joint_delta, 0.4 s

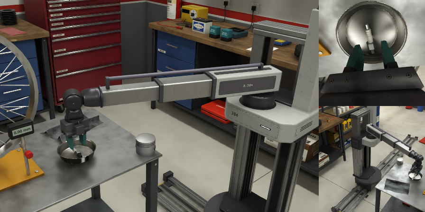R joints 22 202 202 0 -90 72, 795 -303 68, 0 0 -100, -100 6 0, 40. Torso joints 581. Base. Camera 1321 762 775, -60 -67 -43, -75 66 3

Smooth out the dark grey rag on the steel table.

R567502502502500351544 B500500500
